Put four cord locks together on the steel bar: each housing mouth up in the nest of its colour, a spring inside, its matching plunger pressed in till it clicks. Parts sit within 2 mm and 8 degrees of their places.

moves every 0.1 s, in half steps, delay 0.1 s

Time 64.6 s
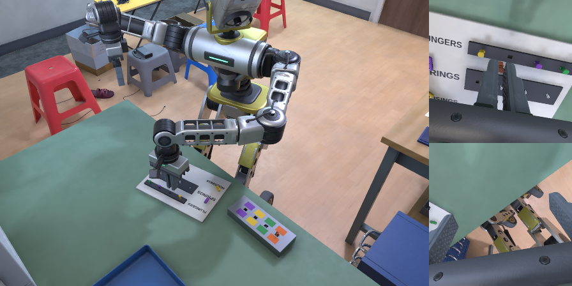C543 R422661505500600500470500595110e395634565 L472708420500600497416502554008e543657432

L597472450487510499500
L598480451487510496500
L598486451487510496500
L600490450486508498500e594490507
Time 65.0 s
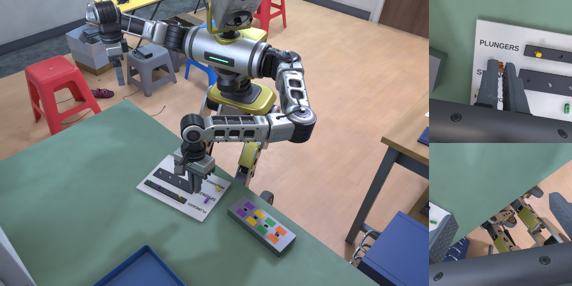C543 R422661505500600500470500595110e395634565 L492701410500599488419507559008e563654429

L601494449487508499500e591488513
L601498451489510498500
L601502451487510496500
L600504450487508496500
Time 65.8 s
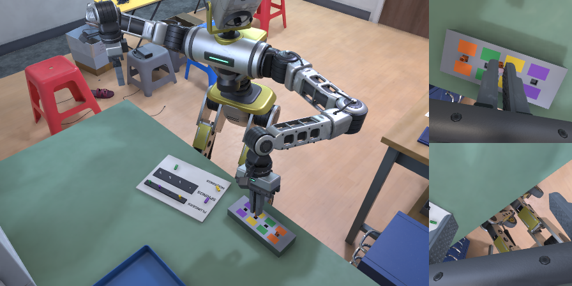C543 R422661505500600500470500595110e395634565 L534701389500595470428521566008e599653438

L554528473
L529524486
L511514494499500499500
hold
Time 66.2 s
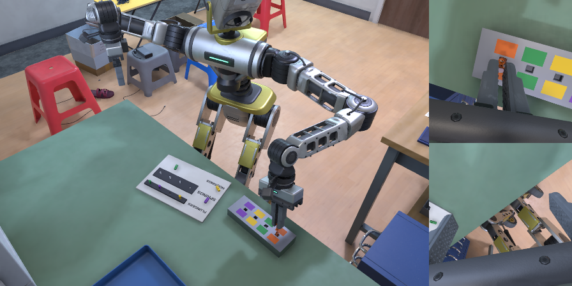C543 R422661505500600500470500595110e395634565 L547707383500594465431525568008e606655442

hold
hold
L497504500501500501500
L497508500
L497510500501500501500
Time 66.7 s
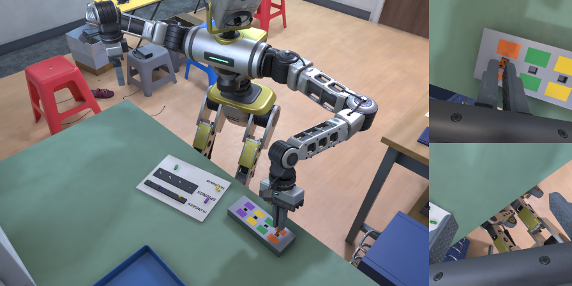C543 R422661505500600500470500595110e395634565 L547708382500594465431526568008e607655443

L499506501
L500504503
hold
L502502504
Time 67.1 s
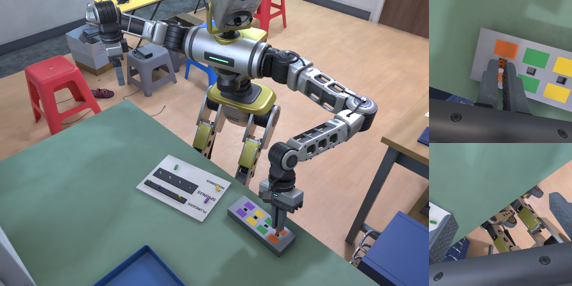C543 R422661505500600500470500595110e395634565 L547709383500594465431525568008e607656443

L500502503503500500500
L499502501510500501500
L499500499517500499500
L500500497523500499500
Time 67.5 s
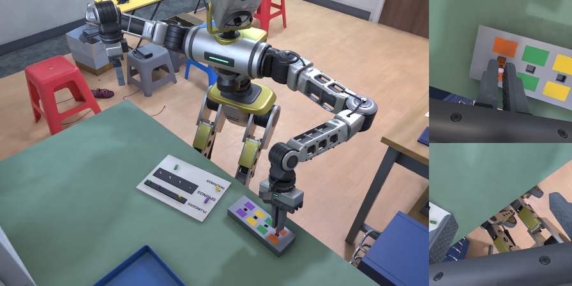C543 R422661505500600500470500595110e395634565 L547709383499595468431523569008e606656442

L500500497524500500500
L498502496524500500500
L500502494524500500500
L501502496524500500500
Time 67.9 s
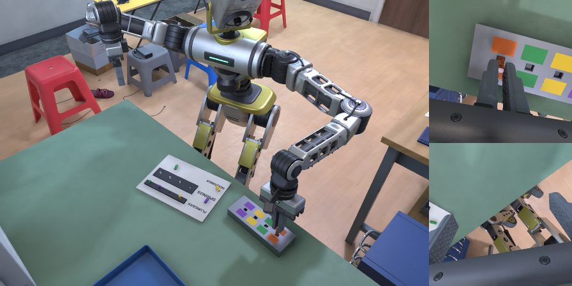C543 R422661505500600500470500595110e395634565 L547710382500599485431511572008e601656439

L500502497520500499500
L500502497513500498500
L500500500
hold
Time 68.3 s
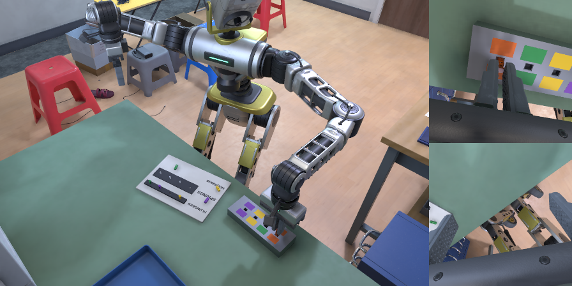C543 R422661505500600500470500595110e395634565 L547710382500600499431501572008e595656436

hold
hold
L501506499
L501510499
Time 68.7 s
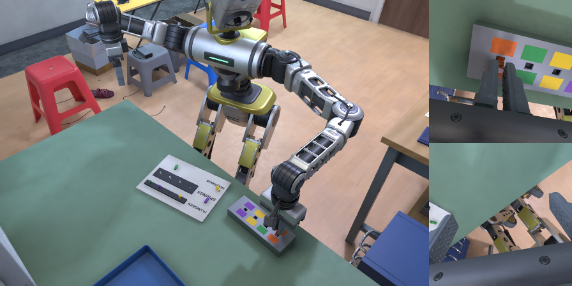C543 R422661505500600500470500595110e395634565 L547710382500600500431501572008e595656436

L500512500
L500510500
L500514500
L500516500
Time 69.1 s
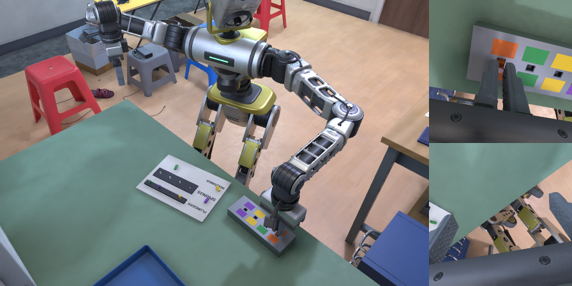C543 R422661505500600500470500595110e395634565 L547711382500600499431501572008e595656436

hold
hold
L501510501
L501502501
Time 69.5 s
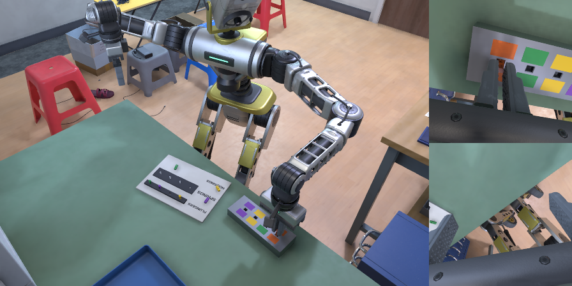C543 R422661505500600500470500595110e395634565 L547711381500600499431501572008e595656436

L501498501
L501494501
L500494500
hold
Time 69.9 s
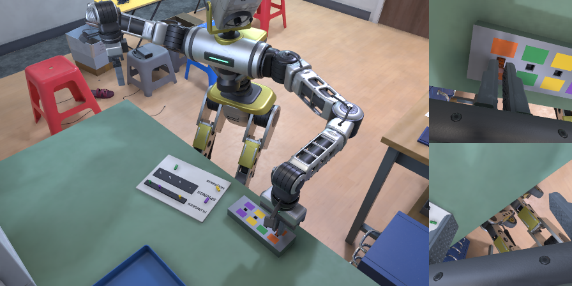C543 R422661505500600500470500595110e395634565 L547710382500600500431501572008e595656436

hold
hold
L500502500
L500504500500500500510
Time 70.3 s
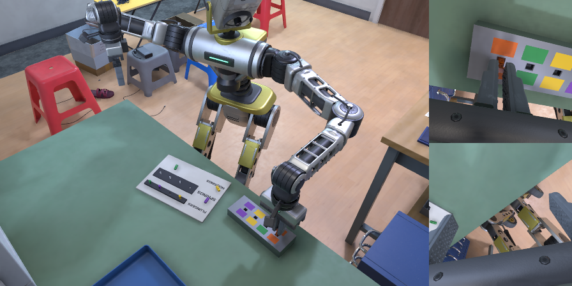C543 R422661505500600500470500595110e396634565 L547710382500600500431501572008e595656436

L500504500500500500507
hold
L500498500
L500494500
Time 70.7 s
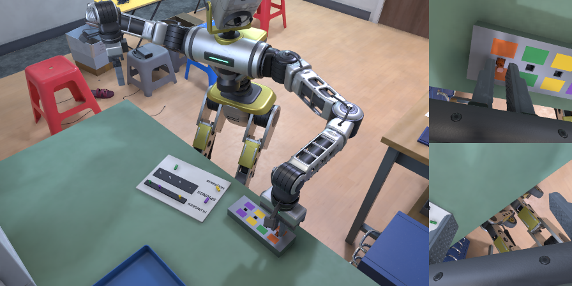C543 R422661505500600500470500595110e395634565 L547711382500600500431501572015e595656436

L500490500e500492500
L500490500501500501500e501488499
hold
hold
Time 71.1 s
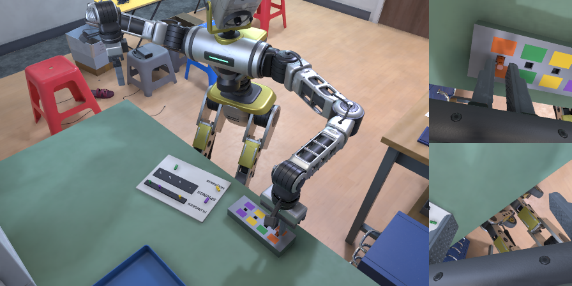C543 R422662505500600500470500595110e395634566 L547709382500600500431500572015e595655436

hold
L500500500500500500486
hold
hold
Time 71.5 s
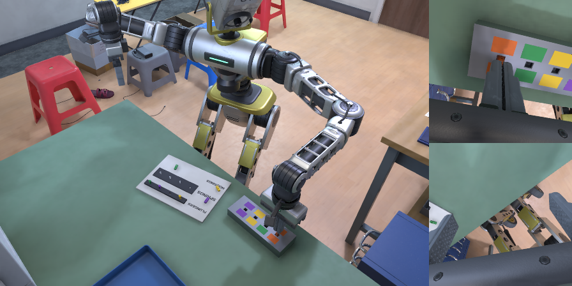C543 R422661505500600500470500595110e396635565 L547709382500600500431500572000e595655436

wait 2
L500504500
L500510500
L500514500
L500516500
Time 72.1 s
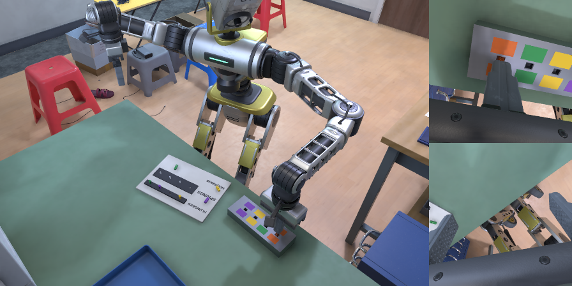C543 R422661505500600500470500595110e396635565 L547710382500600500431500572000e595655436

L500522500
L501526501
L501530501
L503534500
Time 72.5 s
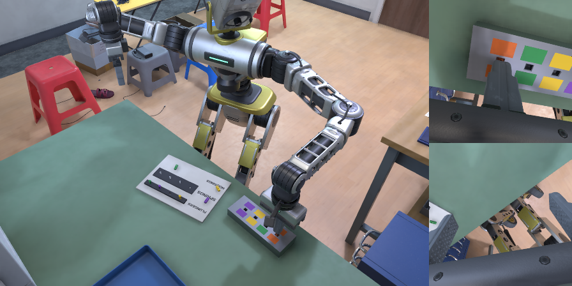C543 R422661505500600500470500595110e396635565 L547710382499600499431500572000e595655436

hold
hold
hold
L501520501501502499522
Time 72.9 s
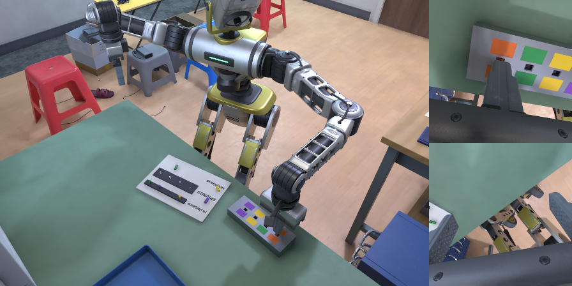C543 R422661505500600500470500595110e396635565 L547710382499600499431500572000e595655436

L501504501
L503490500
L501470499500504500500
L500476500500532500500
